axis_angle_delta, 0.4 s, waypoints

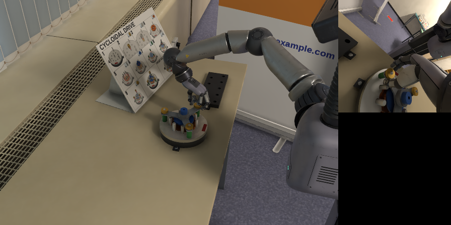R 448 -312 92, 1 1 -100, -98 19 -1, 35, tips 13 16 105, 20 63 105, 5 63 106, -8 34 55. Base. Camera 233 772 903, 23 -76 -61, -96 -29 0

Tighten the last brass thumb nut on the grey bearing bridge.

position: 0.0 -0.1 0.1; rotation: -0.01 0.00 1.00 55.7; gripper: 3.6; thumb: 0.0 0.0 0.0; index: 0.0 0.0 0.0; middle: 0.0 0.0 0.0; ring: 0.0 0.0 0.0
base: 0.0 0.0 0.0
